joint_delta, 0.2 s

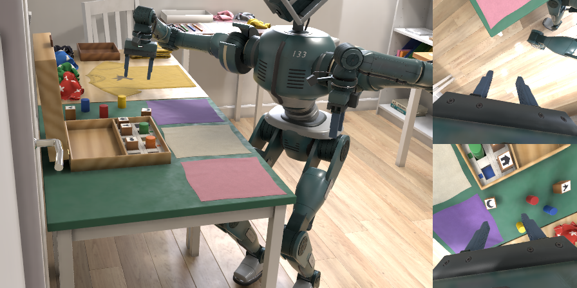R joints 143 98 -117 118 -89 112 -20, 316 -463 927, 10 -6 -99, 65 -75 11, 69. L joints 130 70 -109 116 -70 101 -34, 368 315 955, 0 0 -100, -98 -17 0, 50. Torso joints 249. Base. Camera 1737 826 1525, -76 -50 -41, -57 82 6

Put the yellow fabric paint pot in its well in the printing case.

R486537515516458493557500 L499500499501499499500500 T501 B500500500
